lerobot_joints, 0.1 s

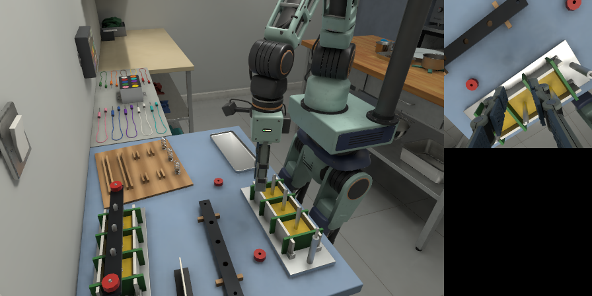R joints -44 19 -9 120 5 41 53, 357 243 146, 1 1 -100, -35 -94 -1, 36. Torso joints 440. Base. Camera 615 760 586, -25 -81 -53, -96 30 1
{"j1.pos": -44.2, "j2.pos": 18.6, "j3.pos": -8.8, "j4.pos": 120.0, "j5.pos": 4.6, "j6.pos": 40.9, "j7.pos": 52.9, "grip.pos": 26, "t1.pos": 439.6, "forward.pos": 0.0, "left.pos": 0.0, "turn_left.pos": 0.0}

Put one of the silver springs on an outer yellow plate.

{"j1.pos": -37.2, "j2.pos": 19.8, "j3.pos": -8.9, "j4.pos": 120.1, "j5.pos": 4.6, "j6.pos": 40.0, "j7.pos": 41.2, "grip.pos": 26, "t1.pos": 439.6, "forward.pos": -0.1, "left.pos": 0.0, "turn_left.pos": 0.0}
